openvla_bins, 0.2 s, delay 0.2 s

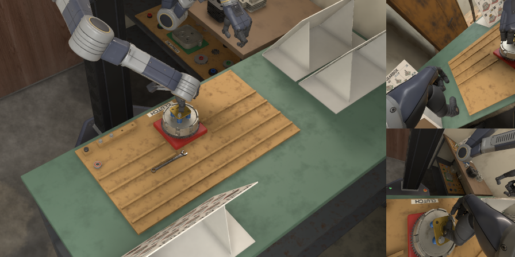R -37 -80 1634, -3 62 78, 5 -78 62, 9, tips 18 30 106, 18 64 108, 6 44 74, -10 40 66, -21 40 59. L 141 -302 1705, -3 65 76, -62 -61 50, 24, tips 16 -20 106, 16 -74 108, 6 -44 74, -10 -40 66, -22 -39 59. Base. Camera 1303, 3 -65 -76

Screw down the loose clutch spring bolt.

128 128 128 129 127 127 24 128 128 128 128 128 128 128 128 128 128 128 128 128 128 128 128 128 128 128 128 128 65 128 128 128 128 128 128 128 128 128 128 128 128 128 128 128 128 128 128
